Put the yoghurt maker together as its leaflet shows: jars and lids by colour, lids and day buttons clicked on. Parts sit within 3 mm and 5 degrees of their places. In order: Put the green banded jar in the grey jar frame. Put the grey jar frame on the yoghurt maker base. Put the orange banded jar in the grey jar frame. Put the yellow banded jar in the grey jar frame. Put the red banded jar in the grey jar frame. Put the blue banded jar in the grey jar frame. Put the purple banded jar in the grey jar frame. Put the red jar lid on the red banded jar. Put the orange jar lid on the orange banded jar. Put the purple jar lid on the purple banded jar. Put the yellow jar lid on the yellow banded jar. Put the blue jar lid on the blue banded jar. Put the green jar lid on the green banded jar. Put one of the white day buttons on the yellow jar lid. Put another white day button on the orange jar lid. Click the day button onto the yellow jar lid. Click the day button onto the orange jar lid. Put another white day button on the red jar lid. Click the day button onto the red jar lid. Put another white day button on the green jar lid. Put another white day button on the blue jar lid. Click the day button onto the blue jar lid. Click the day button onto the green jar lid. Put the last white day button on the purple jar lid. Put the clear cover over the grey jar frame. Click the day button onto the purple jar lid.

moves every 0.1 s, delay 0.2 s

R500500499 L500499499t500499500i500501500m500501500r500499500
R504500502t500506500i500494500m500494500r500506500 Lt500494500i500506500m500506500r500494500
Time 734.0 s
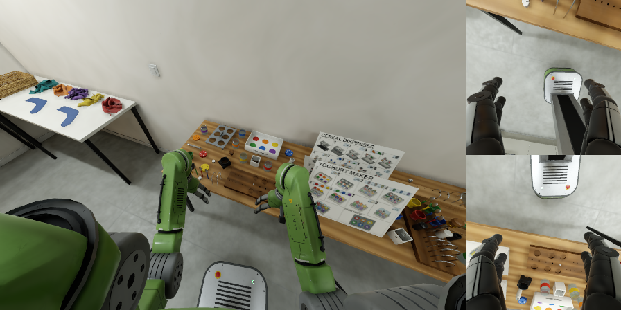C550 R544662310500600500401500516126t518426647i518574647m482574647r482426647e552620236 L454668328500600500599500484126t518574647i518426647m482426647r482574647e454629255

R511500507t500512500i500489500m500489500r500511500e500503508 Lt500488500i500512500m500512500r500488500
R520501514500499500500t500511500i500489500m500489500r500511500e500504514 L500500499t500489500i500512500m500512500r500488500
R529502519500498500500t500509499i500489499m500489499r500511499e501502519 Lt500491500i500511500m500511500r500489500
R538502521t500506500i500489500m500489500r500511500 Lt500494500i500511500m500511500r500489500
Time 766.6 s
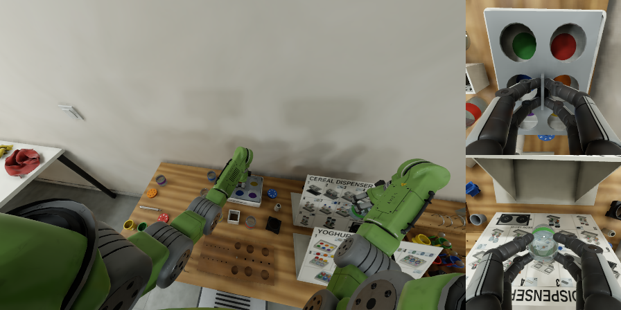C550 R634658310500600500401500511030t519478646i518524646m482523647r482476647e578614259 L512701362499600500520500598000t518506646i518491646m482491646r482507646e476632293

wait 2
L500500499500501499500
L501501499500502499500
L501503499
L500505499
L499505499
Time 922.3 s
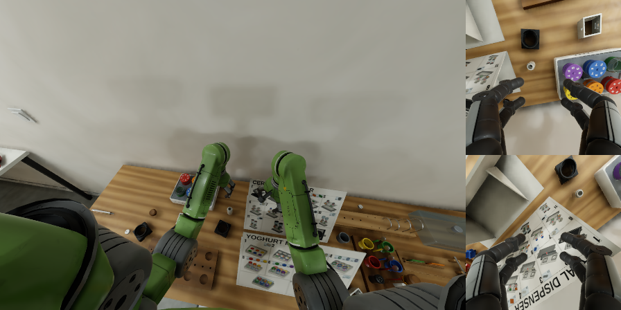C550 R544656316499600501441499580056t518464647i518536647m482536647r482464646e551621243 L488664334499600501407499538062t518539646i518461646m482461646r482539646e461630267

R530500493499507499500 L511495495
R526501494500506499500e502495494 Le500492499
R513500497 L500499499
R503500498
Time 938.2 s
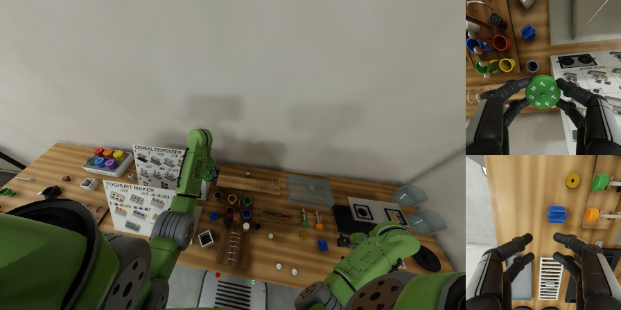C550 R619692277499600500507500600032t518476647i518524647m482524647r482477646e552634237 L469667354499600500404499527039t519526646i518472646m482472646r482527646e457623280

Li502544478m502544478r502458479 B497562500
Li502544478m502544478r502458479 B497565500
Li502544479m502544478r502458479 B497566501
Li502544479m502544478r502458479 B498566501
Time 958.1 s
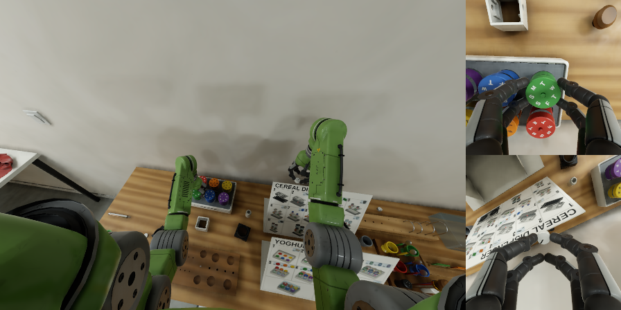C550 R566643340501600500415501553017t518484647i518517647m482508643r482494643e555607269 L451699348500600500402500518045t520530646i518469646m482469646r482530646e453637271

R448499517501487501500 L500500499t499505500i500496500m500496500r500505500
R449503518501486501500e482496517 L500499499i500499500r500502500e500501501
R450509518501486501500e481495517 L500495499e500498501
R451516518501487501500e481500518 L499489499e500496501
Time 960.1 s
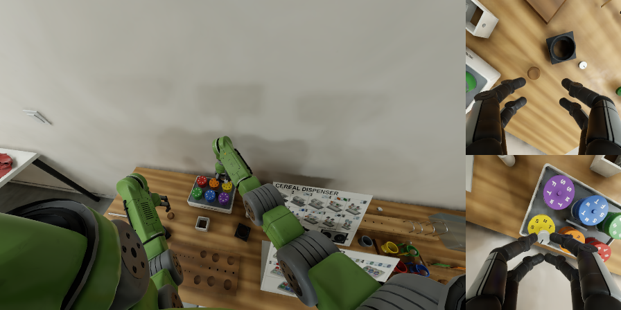C550 R490687364500600500403500474017t518484647i518517647m482508643r482494643e523612295 L406692315501600500419501441057t519536646i518464646m482463646r482536646e452638254

L468519473500481501500
L472523476500482501500
L482516485499488501500
L492507494499494501500
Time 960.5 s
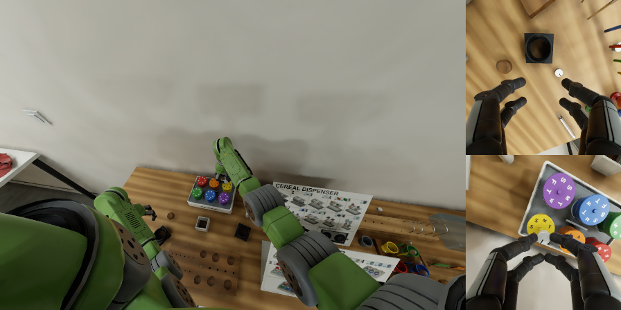C550 R490688363500600500403500474017t518484647i518517647m482508643r482494643e523612294 L392698304501600500438501421057t519536646i518464646m482463646r482536646e450640254

L496505497500496501500
L496510495500495501500
L495518494500492501500
L495524494500489500500
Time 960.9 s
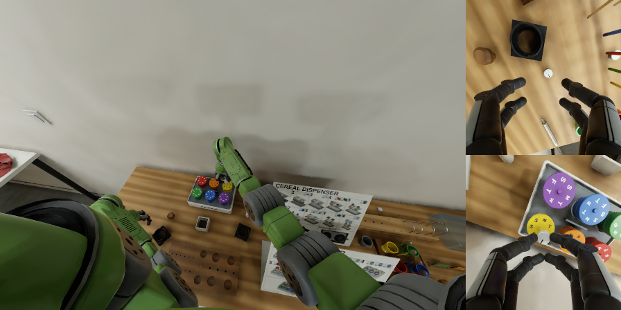C550 R490688363500600500403500474017t518484647i518517647m482508643r482494643e524612294 L388703301501600500447500415057t519536646i518464646m482463646r482536646e449641254

L496517496500492500500
L499506498
R501499499 L501500499
hold
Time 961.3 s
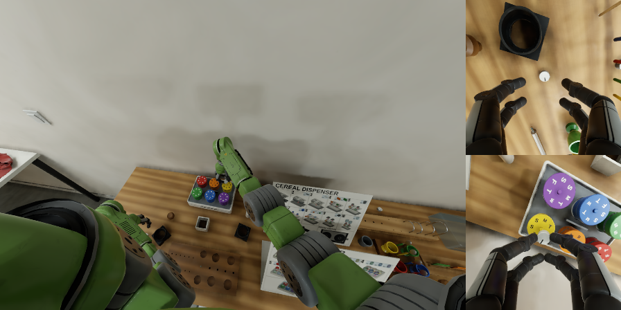C550 R490688364500600500403500474017t518484647i518517647m482508643r482494643e524612294 L386710300501600499457500410057t519536646i518464646m482463646r482536646e448642255

hold
hold
hold
hold
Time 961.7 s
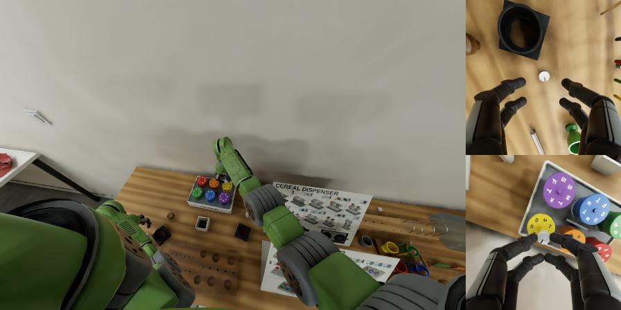C550 R490688364500600500403500474017t518484647i518517647m482508643r482494643e523612295 L386710300500600499457500410057t519536646i518464646m482463646r482536646e448642255

hold
R502499499
L502498499
hold
L501499499
R501499498
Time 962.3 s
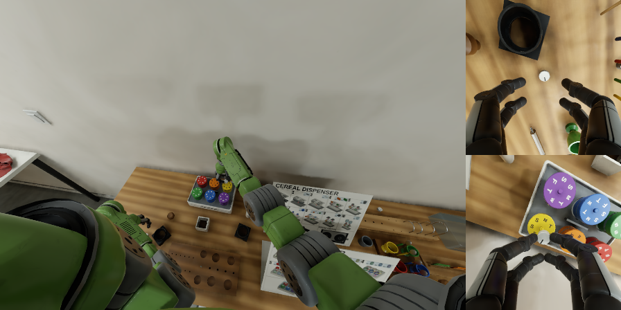C550 R491688364500600500403500474017t518484647i518517647m482508643r482494643e524612294 L386710300500600499457500410057t519536646i518464646m482463646r482536646e449642254

hold
L500502498t500495500i500506500m500505500r500495500
L499508498501500500500t500489500i500511500m500511500r500489500
L499511498t500488500i500511500m500512500r500488500
L500510498t500497499i500505499m500505499r500495499
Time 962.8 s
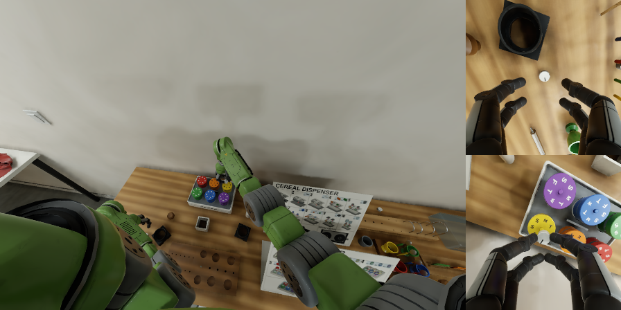C550 R491688363500600500403500474017t518484647i518517647m482508643r482494643e524613294 L386711299500600500457500410052t519534646i518466647m482465646r482534646e448643255

L501510499500500501500t500500501i500501500m500501500r500499500
L501511499t500500501i500501500m500501500r500500501
L501511499t500495499i500506499m500506499r500494499
L500508499t500498500i500501500m500501500r500499500
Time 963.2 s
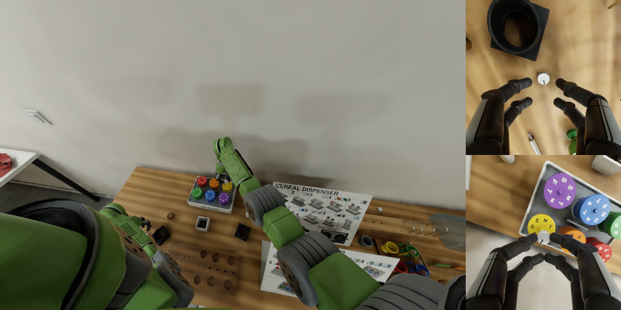C550 R491688364500600500403500474017t518484647i518517647m482508643r482494643e524613294 L386716299500600500457500410038t519527646i518474646m482473646r482527646e448644255

L501505499t500498500i500502500m500502500r500497500
L501502499t500495499i500506499m500506499r500494499
Lt500499500i500501500m500501500r500499500
Lt500495499i500507499m500506499r500493499
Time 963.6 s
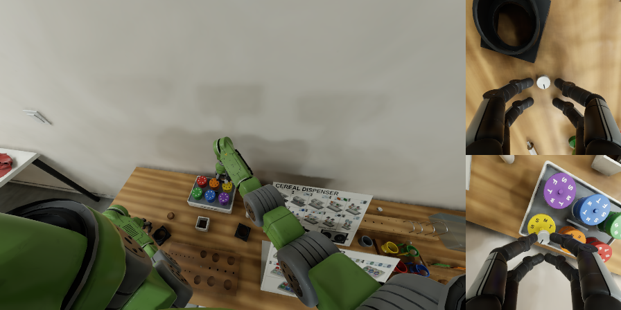C550 R491688364500600500403500474017t518484647i518517647m482508643r482494643e524613294 L385719299500600500457500410032t519524646i518476646m482476646r482524646e448644255

Lm500505499r500495499
Lt500498500i500503500m500503500r500497500
Lt500501500i500499500m500499500r500501500
Lt500505502i500493502m500493502r500507502
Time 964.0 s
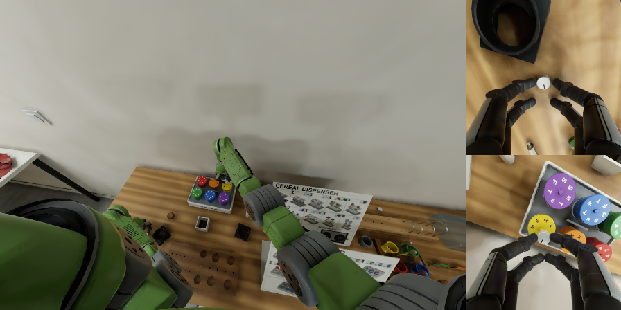C550 R491688364500600500403500474017t518484647i518517647m482508643r482494643e524613294 L385719299500600500457500410021t519520645i518483645m482482645r482517645e448644255

Lt500506501i500493501
hold
Lt500504501i500495501m500496501r500504501
R501499499500498500500 Lt500494500i500503500m500504500r500496500
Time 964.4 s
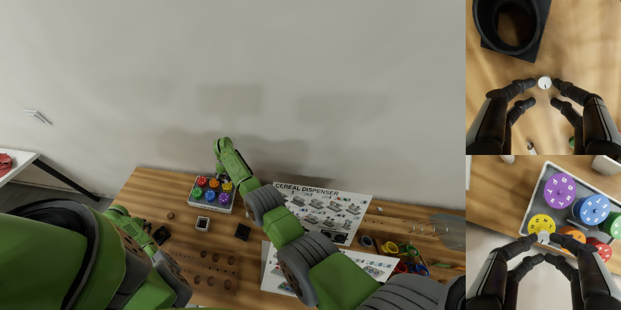C550 R491688364500600500403500474017t518484647i518517647m482508643r482494643e524613294 L385719299500600500457500410030t519524646i518478646m482478646r482522646e448644255

R501498499500494500500 L500500498t500489500i500507500
R501498499500494500500 Li500506500
Lt500495500i500504500m500505500r500495500
R500500499500499500500 Lt499500500i500499500m500504500r500496500
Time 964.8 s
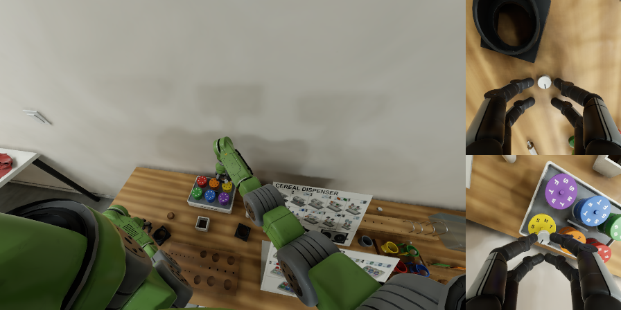C550 R491687364500600500405500469017t518484647i518517647m482508643r482494643e524612295 L385719299500600500457500410022t519518647i518480646m482480646r482519646e448644255

Lt500499500i500501500m500501500r500499500
Lt500495498i500506498m500503498r500497498
R501499498 L500500499t500491497i500511497m500508497r500492497
hold
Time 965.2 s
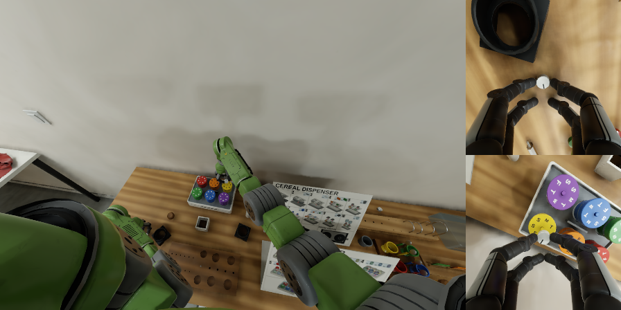C550 R490687364500600500405500468017t518484647i518517647m482508643r482494643e523612295 L385719299500600500457500410020t518517647i518481646m482484646r482515646e448644255

hold
L501497499i500510497
L501493499
L501485500500502500500
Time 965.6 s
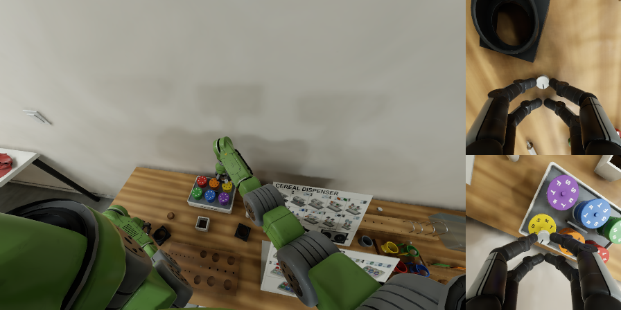C550 R491687363500600500405500468017t518484647i518517647m482508643r482494643e524612295 L385719299500600500457500410017t518515646i518482646m482491644r482508644e448644255

L502477501500505500500
L505470504500509500500
L510464510500512500500
L516461519500515500500
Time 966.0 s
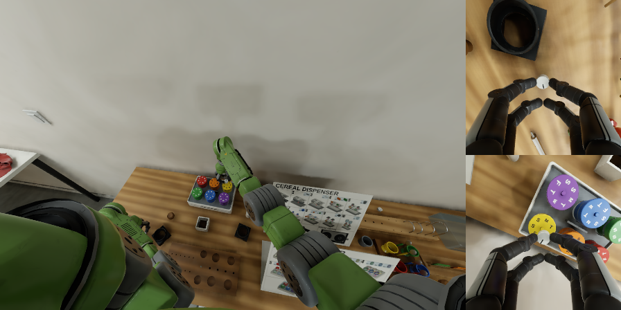C550 R491687363500600500405500468017t518484647i518517647m482508643r482494643e524612294 L386712299500600500453500412017t518515646i518482646m482492643r482508644e449643254

L521460527500517500500
Re500500501 L527463533500518499500e497487508
L531468537500519499500
L535475538500519499500
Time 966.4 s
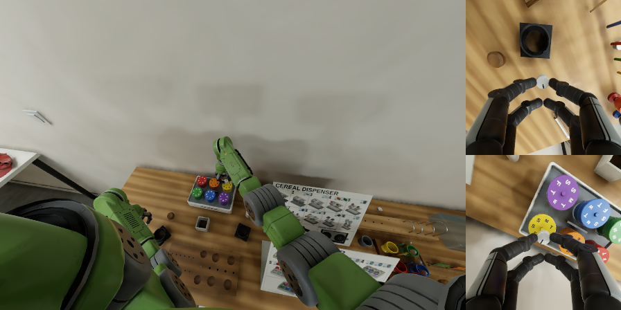C550 R491688364500600500405500468017t518484647i518517647m482508643r482494643e524613295 L394695310499600500432500426017t518515646i518482646m482492643r482508644e449639256

L540482537500519499500
L544486535500519499500
L548490532501519499500
L551493528501519499500
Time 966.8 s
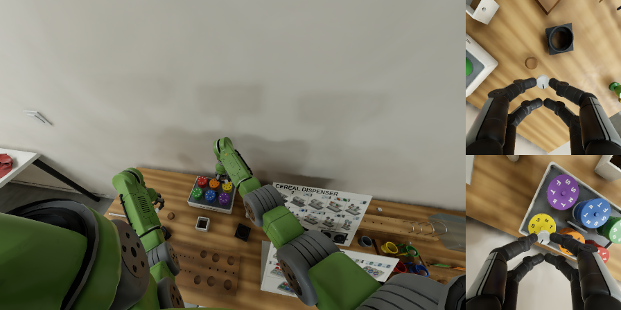C550 R491688363500600500405500468017t518484647i518517647m482508643r482494643e524613294 L410687326499600500415499447017t518515646i518482646m482492643r482508644e449636260

L553494525500519499500
L553494524500519499500
L553493523501519499500
L546494519501516499500
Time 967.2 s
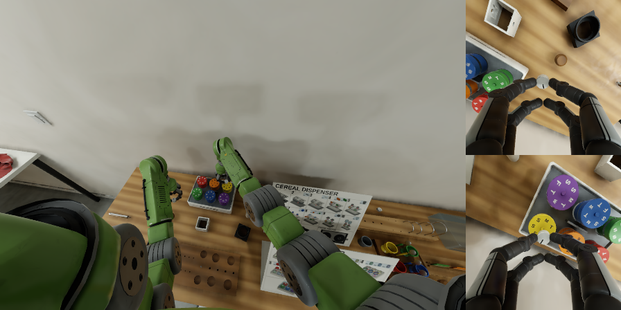C550 R490688363500600500405500468017t518484647i518517647m482508643r482494643e523613294 L431685337500600499404499472017t518515646i518482646m482492643r482508644e451635264

L532495512501511499500
L525495510500508499500t500494498i499511496
L528493512500509499500
L526493511501508500500
